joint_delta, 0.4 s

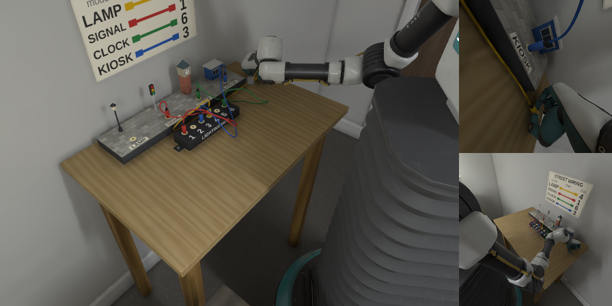R joints 7 26 77 -19 -65 28, 413 -550 1, -28 -45 -85, 85 -53 0, 2, tips 18 35 106, 19 57 107, 7 45 63, -10 42 56, -22 41 51. Torso joints 389. Base. Camera 362 514 633, 11 -72 -69, -99 -14 -1

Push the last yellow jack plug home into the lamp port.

R494509501507505503499t500503499i501496498m500500501r500500499l500500500 B500500500
